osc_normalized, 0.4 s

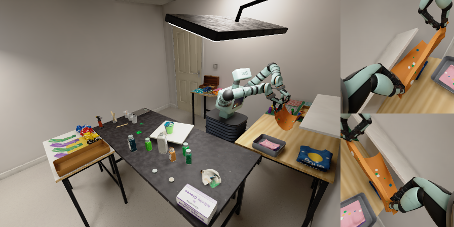R 516 -153 1147, 4 1 -100, 96 27 4, 0, tips 12 30 105, 17 41 105, 5 39 106. L 496 51 1147, 4 -1 -100, -99 15 -4, 0, tips 12 -34 105, 17 -37 104, 2 -40 107. Base. Camera 907 -1463 1704, -74 53 -42, 61 79 -8

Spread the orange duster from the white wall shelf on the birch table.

[-0.293, 0.217, -0.054, -0.010, 0.027, 0.034, 1.00, 0.000, 0.000, 0.000, 0.000, 0.000, 0.000, 0.000, 0.000, 0.000, -0.290, 0.215, -0.053, 0.010, 0.019, -0.042, 1.00, 0.000, 0.000, 0.000, 0.000, 0.000, 0.000, 0.000, 0.000, 0.000, 0.000, 0.000, 0.000]
